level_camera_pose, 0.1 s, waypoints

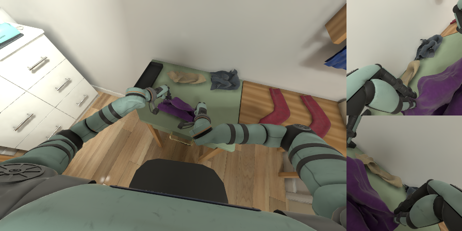R 110 503 294, -3 91 42, 33 -39 86, 0, tips 12 34 105, 17 42 105, 3 42 105. L -31 488 369, 33 92 21, -56 36 -75, 0, tips 13 -32 105, 21 -40 105, 4 -39 105. Base. Camera 1333, -2 88 47, 100 2 0
R527626324497591542533461586000t500500500i500500500m500500500 L492622342533592521444536425000t500500500i500500500m500500500 B500500500

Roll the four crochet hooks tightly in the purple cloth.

R526626321498589546530456585000t503522490i499486494m501495497 L489622340536590525446542427000t501484494i495510496m500504498
